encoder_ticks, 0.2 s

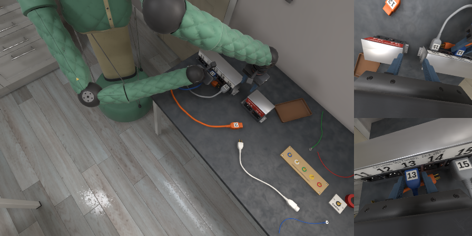R joints 53 -10 -85 85 -107 53 -29, 457 530 49, -30 68 -67, 92 40 0, 46. L joints 111 -7 122 107 -103 -57 23, 629 639 169, 0 0 -100, -92 -40 0, 52. Torso joints 723. Base. Camera 1079 91 1053, -37 16 -91, 26 96 6
2646,1937,1081,3020,827,2651,1720,46,3308,1969,3432,3265,871,1396,2313,52,723,0,0,2048

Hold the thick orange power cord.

2654,1949,1087,3037,833,2658,1725,46,3305,1966,3436,3258,870,1396,2301,52,723,0,0,2048
